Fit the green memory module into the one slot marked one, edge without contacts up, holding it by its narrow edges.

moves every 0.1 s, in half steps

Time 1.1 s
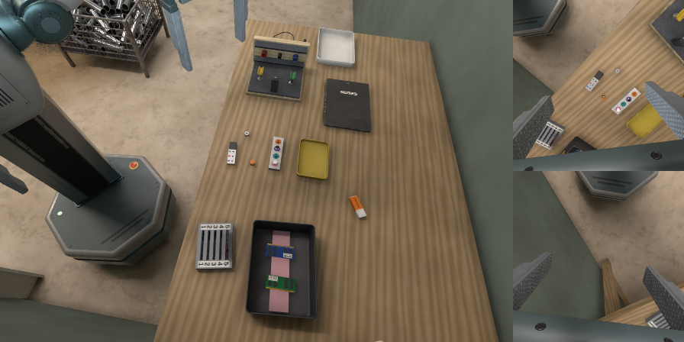C562 R390609286500600500573500568128e316501271 L483592369500600500573500568128e451528448

R496498499 L496498501
L497506503498502500500
L499518510496506499500
L506544526490512498500
L510572540483520494500
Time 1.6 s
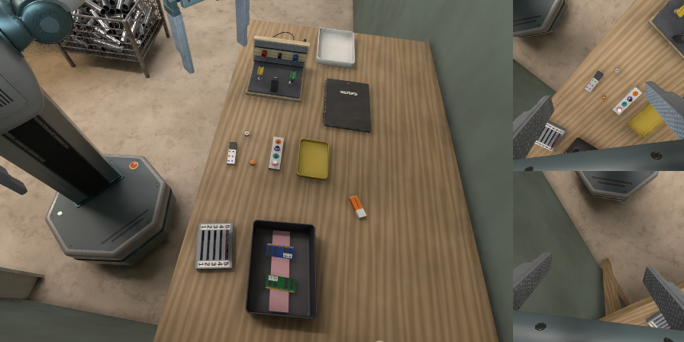C562 R390609286500600500573500568128e316501271 L483597372501600496576502565128e452532452

L513588547479524493500
L512590542477526492500
L509584535479524493500
R496500499 L507570522483522494500
L504552507487518495500
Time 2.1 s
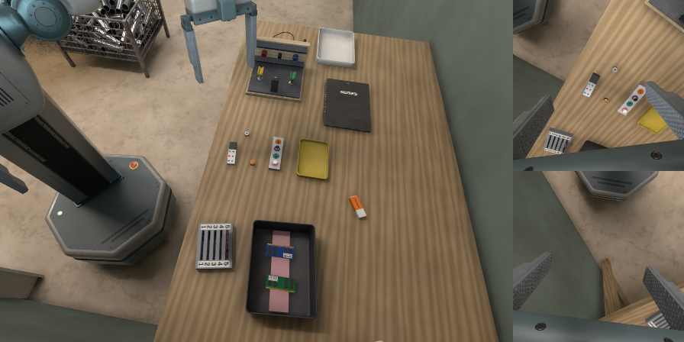C562 R390609286500600500573500568128e316501271 L487616380504598479587507549128e457568471

L504540499491516496500e499556518
L504536501490514498500e473486526
L505534505490512498500e461456531
L507540496485516494500e473488524
L518552472479522493500e495524511
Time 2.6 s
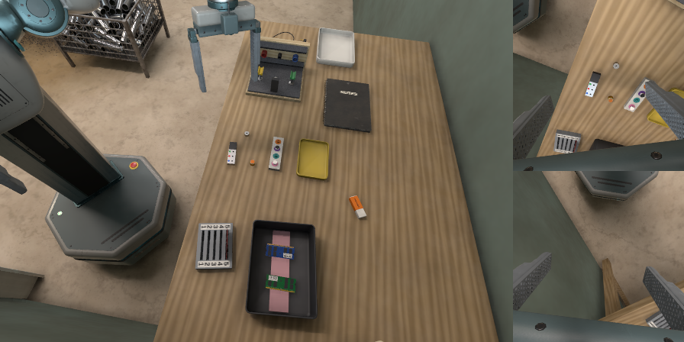C562 R389609286500600500573500568128e316501271 L488625379504595470592508538128e453572476

L528556439475528492500e523560489
L535548406473530491500
L536536383475530492500
L535522371477526492500
L534514366479522493500
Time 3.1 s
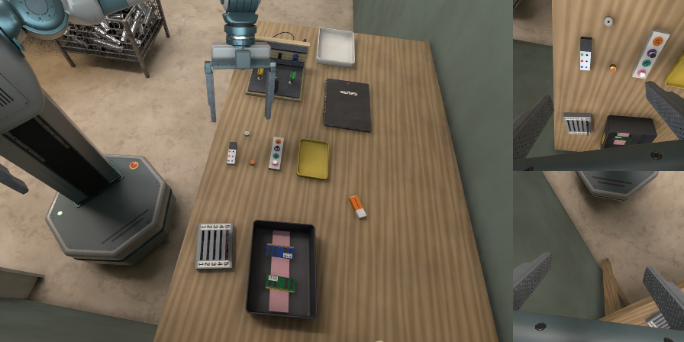C562 R390609286500600500573500568128e316501271 L497634357500588453599508515128e464595467

L532506366481520493500e566636370
L531502365483518494500
L531502365485516494500
L531502365485516494500
L530502367487514495500
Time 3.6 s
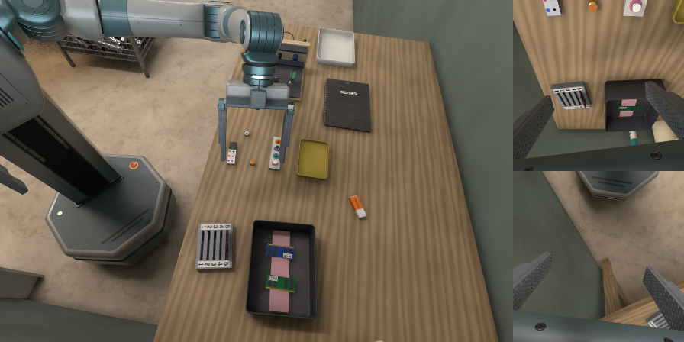C562 R390609286500600500573500568128e316501272 L504635327495582443600505500128e477619438

L532504368487514495485
L532504368487512495500
L531508370487512495470
L531510370487512495500
L533518372489510495485
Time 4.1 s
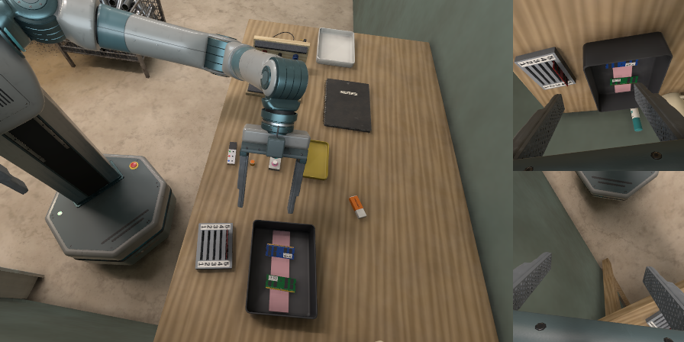C562 R390609286500600500573500568128e316501272 L512638298491576436599502488085e481625410

L536526375491508496500
L539536382493504496500
L541548391
L535550412
L529542437
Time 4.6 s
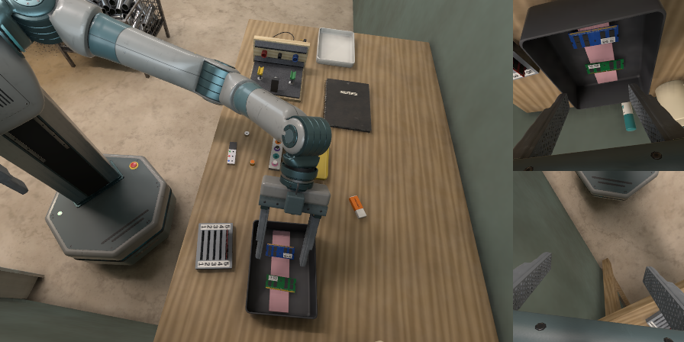C562 R390609286500600500573500568128e316500272 L520647274489574434599501484083e479626384

L519528466
L510514486
hold
L500498502500500498500
hold
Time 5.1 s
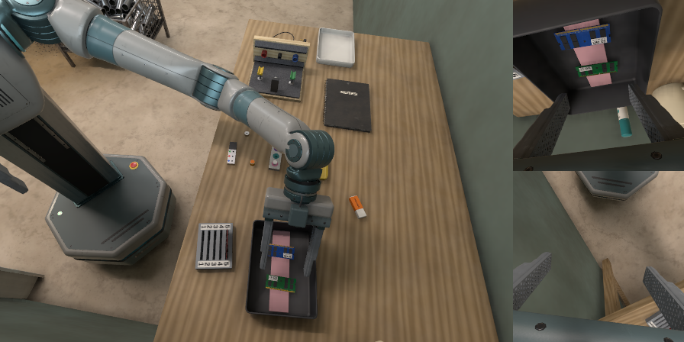C562 R390609286500600500573500568128e316500272 L522650271490574434599500485083e479626379

hold
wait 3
L496494501
hold
hold
hold
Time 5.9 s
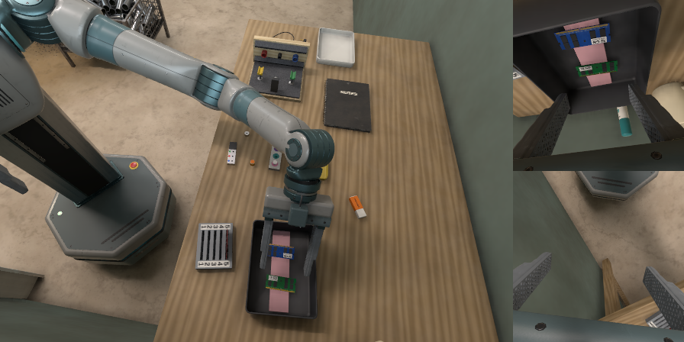C562 R390609286500600500573500568128e316501272 L522649271490574434599500485083e479626380

L497516497
L496538493
L495558486
L496562483500498500500
L494554482
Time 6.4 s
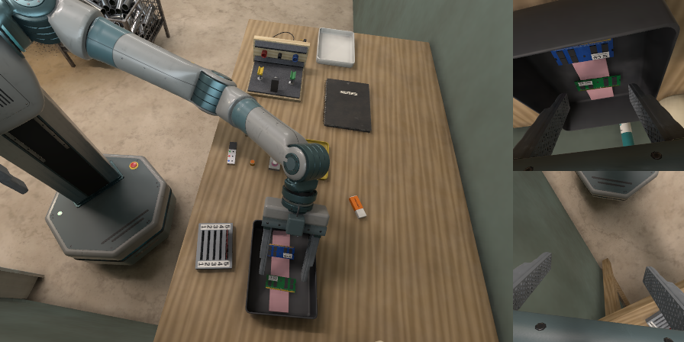C562 R390609286500600500573500568128e316501272 L522659268490574434599500485083e477629378

L495542486
L498528493
L497518497
hold
hold
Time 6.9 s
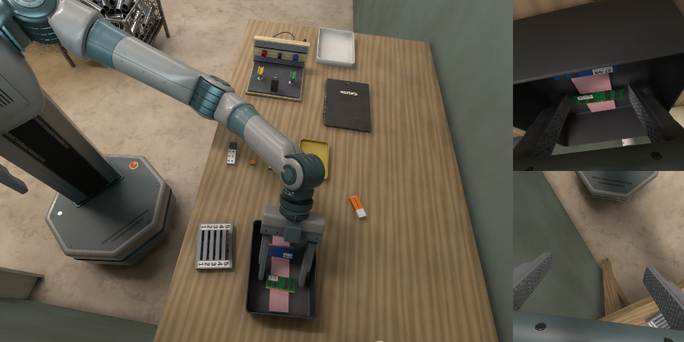C562 R390609286500600500573500568128e316500272 L521665267490574434599500486083e476632377

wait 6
L496496499500500500483
hold
hold
hold
L498490501500500500497
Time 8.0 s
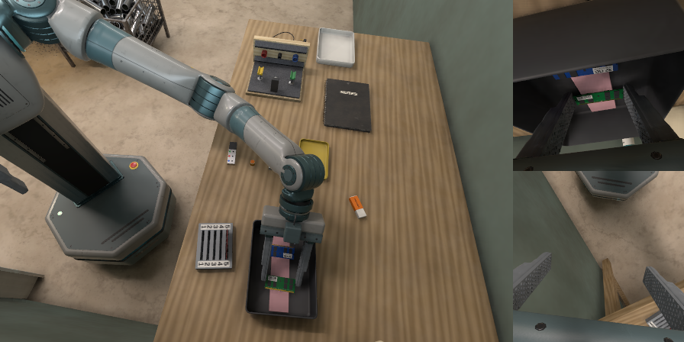C562 R390609286500600500573500568128e316501272 L521665267490574434599500486069e476632377

L498474501500500500497
L498448501502498500497
L496416501505496503497
L493398502510490509497
L489396503517482515497e514426469
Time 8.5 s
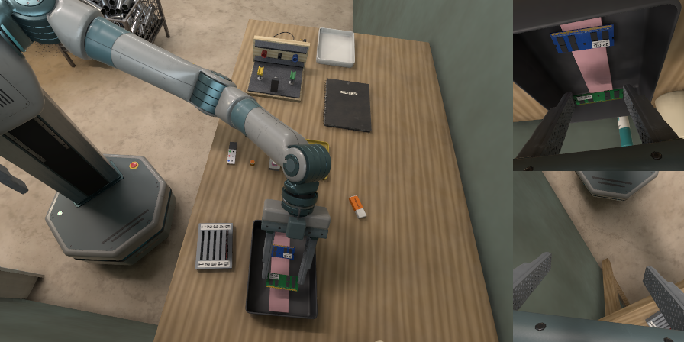C562 R390609286500600500573500568128e316500272 L521653267490576435599503488069e477626375

L482418506524476521497e509428463
L475448508527474523497e504440462
L470474513529472524497
L463490515529472524497
L460496519529470524497
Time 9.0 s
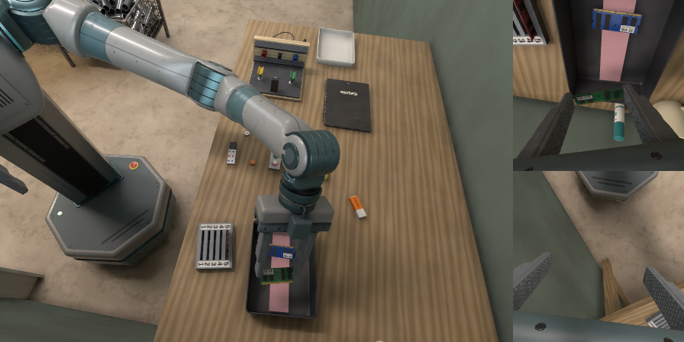C562 R390609286500600500573500568128e316501272 L516642269488585449597520510069e479614369

L456496518528472526497
L454496517528472526497
L452498519528472526500
L454498519529472524497
L454496519529472524497
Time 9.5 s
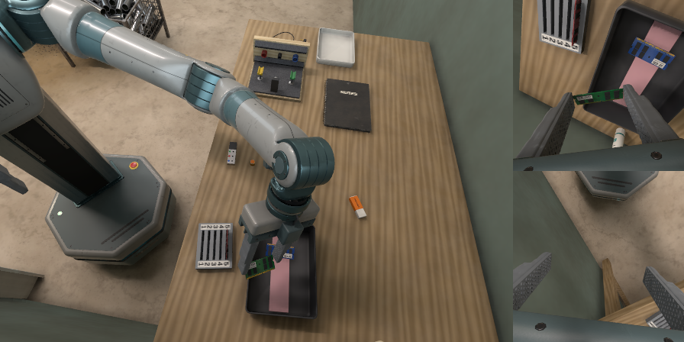C562 R390609286500600500573500568128e316501272 L507642273481591464587533537069e478611364

L454496519529472524497
L454498519530472526497e490476475
L454498519528472526497e497468479
L454496519528472526500e500462485
L454496519529472524500e499464489
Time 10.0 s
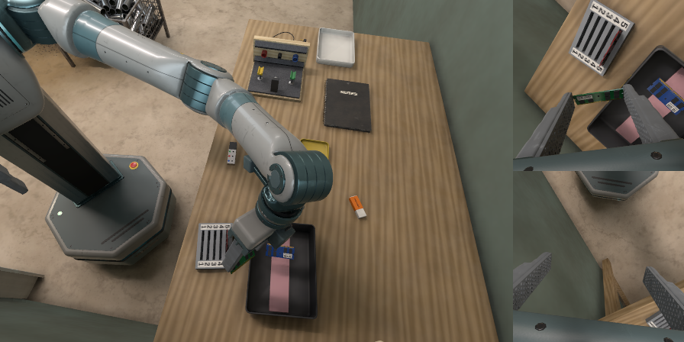C562 R390609286500600500573500568128e316500272 L498642277469593479569537562069e477606360

L456496520529470524500e501460488
L456496520528470526500e499466489
L456496520528470526500e498468493
L456498520528472526500e496472491
L454498519528472526500
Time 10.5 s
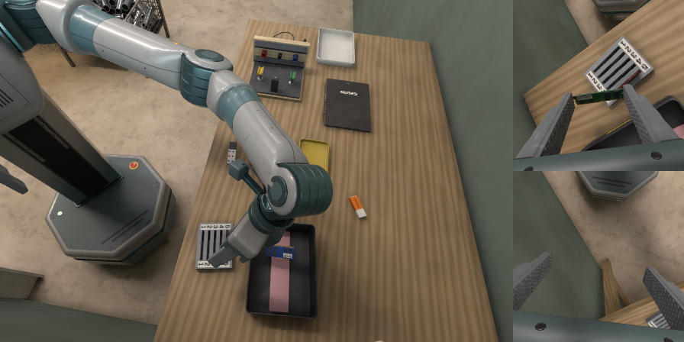C562 R390609286500600500573500568128e316500272 L488642281455589491546532583069e477599360

L454498519528472526500e494496492
L454502519528472526500e495500495
L456510520528472526500
L458518518528470526500
L463528517528470526500
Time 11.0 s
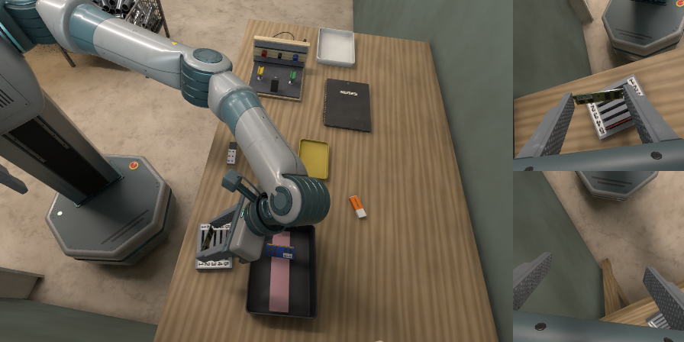C562 R390609286500600500573500568128e316501272 L479644285439579497521519596069e477600360

L469532515529472524500
L477534511525474523500
L482534508524476521500
L486528505517482515500
L491518502510490509500
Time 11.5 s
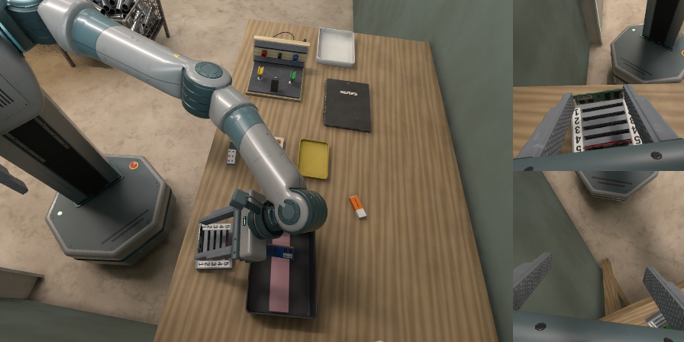C562 R390609286500600500573500568128e316501272 L475651287428569498501503600069e476608359

L494508500505496503500
L496504501
hold
hold
hold
hold
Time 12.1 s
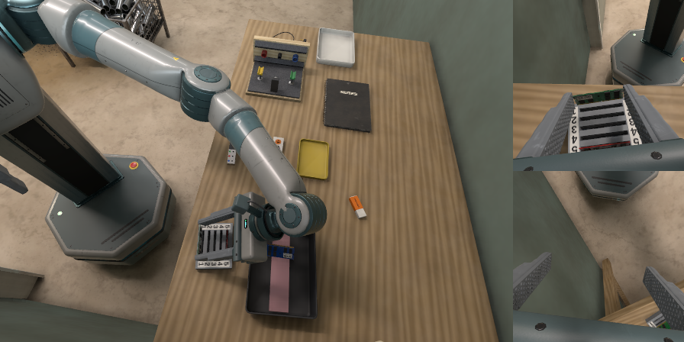C562 R390609286500600500573500568128e316501272 L474653287426567499498500600069e476609358

hold
hold
hold
L497498503
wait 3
L496504499
L497512497498500501500
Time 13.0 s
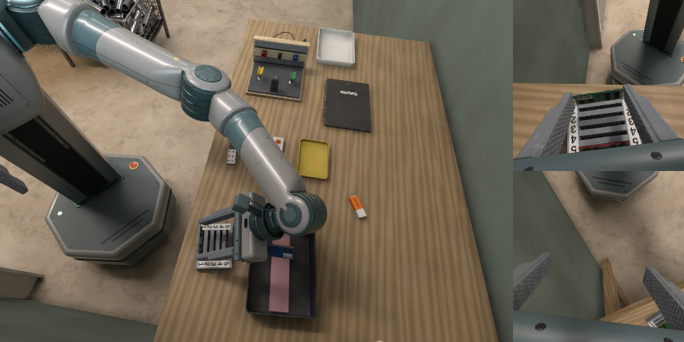C562 R390609286500600500573500568128e316501272 L474653287426567499498500600069e476609358

L497518497
L496520499
L496518501
L496516501500500498500
L496512501
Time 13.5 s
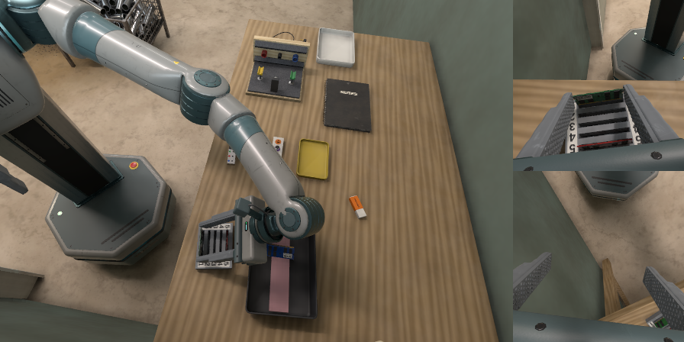C562 R390609286500600500573500568128e316501272 L474657286425566498498501600069e475611357

L498512501
L498512501
L498510501
L496508501
L496508501
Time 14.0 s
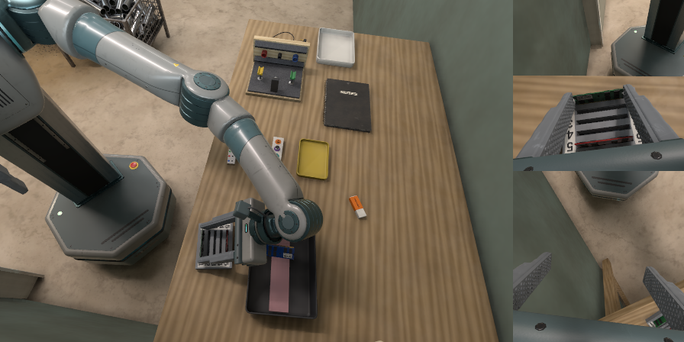C562 R390609286500600500573500568128e316501272 L475660286426567498498500600069e474613357

L496506501
L496504501
hold
hold
hold
L496500501500500500518
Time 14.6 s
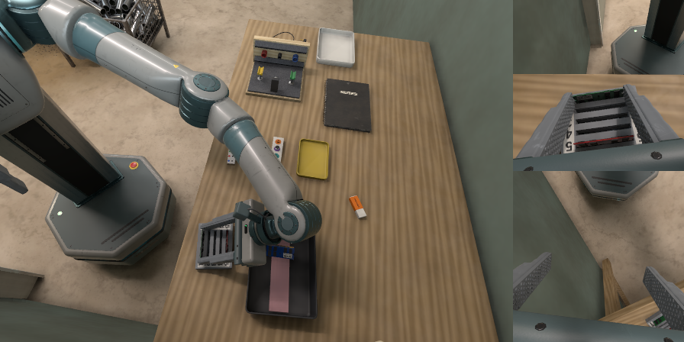C562 R390609286500600500573500568128e316501272 L474662286426567498498500600069e474613357

hold
hold
hold
L498492501
L498482501
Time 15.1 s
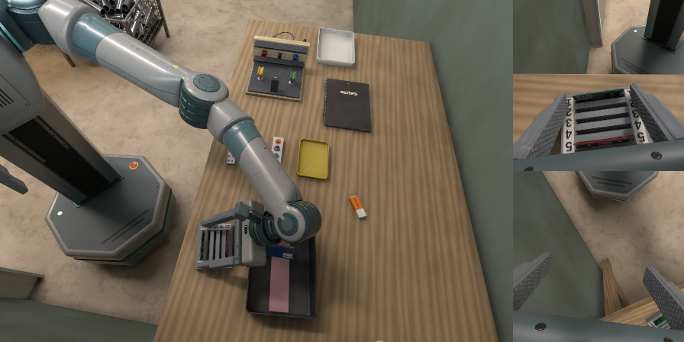C562 R390609286500600500573500568128e316501272 L474662286426567498498500600087e474613357

L498462501
L496440501
L496414501500500500540e506452500
L496394501500500500540
L498382501500500500526
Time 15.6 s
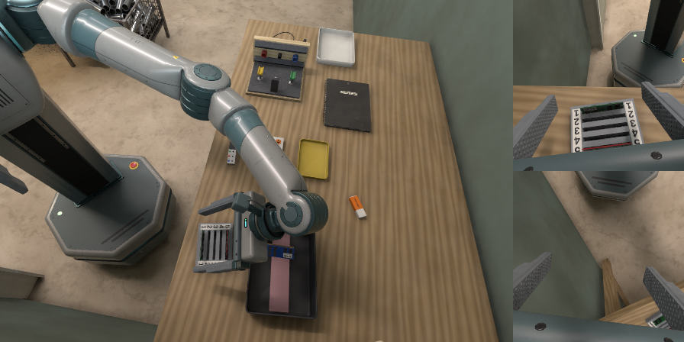C562 R390609286500600500573500568128e316500272 L474651286426567498498500600117e476606358

L498386501e500432492
L498404501e500428494
L496426501e498440491
L496452501e494462490
L496474501e495484488
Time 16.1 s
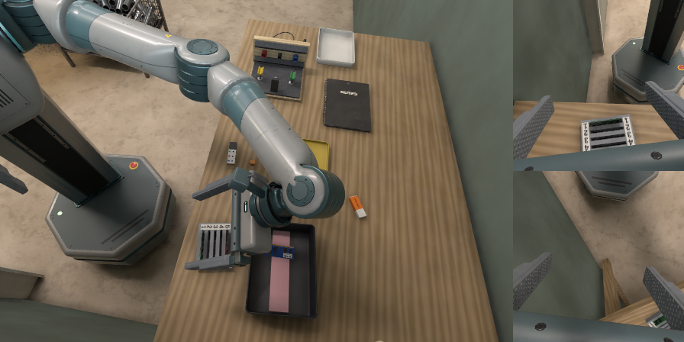C562 R390609286500600500573500568128e316500272 L474629286426567498498500600128e477593358

Re507502496 Le496494491
hold
hold
hold
hold
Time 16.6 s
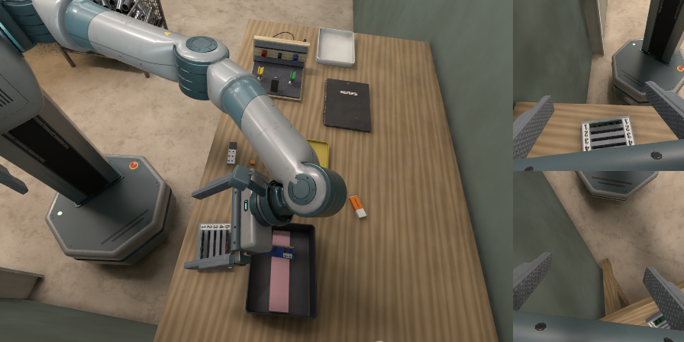C562 R390609286500600500573500568128e316500272 L474628286426567498498500600128e477592358

hold
hold
hold
hold
hold
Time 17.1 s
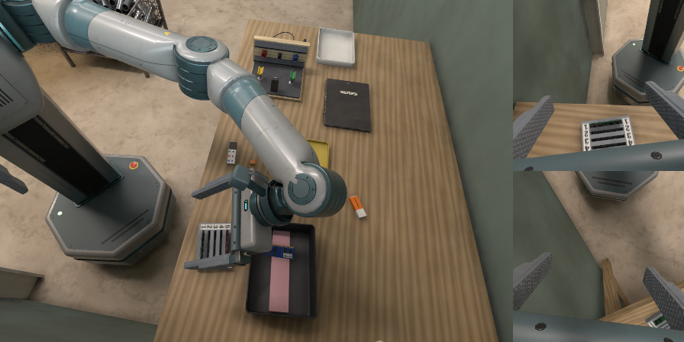C562 R390609286500600500573500568128e316500272 L474628286426567498498500600128e477592358

done
